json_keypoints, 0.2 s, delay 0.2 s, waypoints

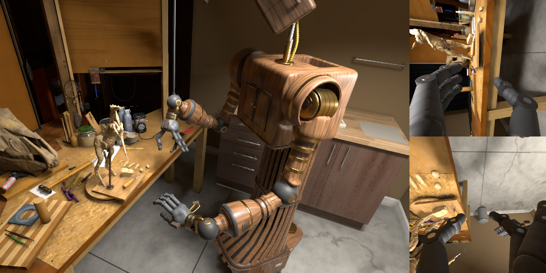R 507 -181 166, 29 41 -86, -77 63 4, 44, tips 0 -32 145, 23 102 129, 0 30 147, -23 100 131. L 601 110 74, 52 -83 -20, -11 17 -98, 60, tips 0 39 145, 23 -38 147, 0 -38 147, -23 -38 147. Camera 757 821 844, -36 -79 -50, -92 38 7
{"right": {"points": [472.5, -230.7, 269.9, 532.1, -201.7, 164.8, 482.6, -161.1, 167.5], "thumb": [0.0, -32.2, 144.8], "index": [23.0, 102.4, 129.3], "middle": [0.0, 29.6, 147.1], "ring": [-23.0, 100.0, 131.5]}, "left": {"points": [538.2, 209.8, 98.4, 596.2, 117.0, 35.2, 605.0, 103.5, 113.0], "thumb": [0.0, 39.4, 144.7], "index": [23.0, -37.6, 146.7], "middle": [0.0, -37.8, 146.8], "ring": [-23.0, -37.6, 146.8]}}

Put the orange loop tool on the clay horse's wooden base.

{"right": {"points": [472.4, -232.5, 269.3, 531.4, -202.9, 164.1, 481.7, -162.6, 167.0], "thumb": [0.0, -32.2, 145.1], "index": [23.0, 102.0, 130.2], "middle": [0.0, 29.7, 147.0], "ring": [-23.0, 103.7, 127.8]}, "left": {"points": [539.1, 208.7, 98.4, 596.2, 115.6, 34.6, 605.0, 101.7, 112.8], "thumb": [0.0, 39.8, 144.8], "middle": [0.0, -37.6, 146.7], "ring": [-23.0, -37.7, 146.8]}}
